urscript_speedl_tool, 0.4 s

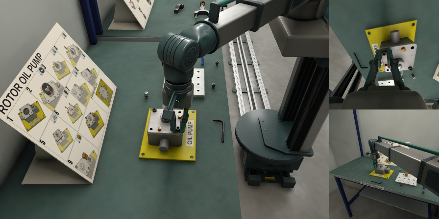R 18 529 521, 0 100 -1, -97 0 23, 14. Base. Camera 1477, -2 67 74, 100 3 0

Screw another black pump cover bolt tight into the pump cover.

speedl(in_tool([0.000, 0.000, 0.000, 0.00, 0.00, -0.54]), a=5)
rq_move(187)
set_base([0.000, 0.000, 0.000])
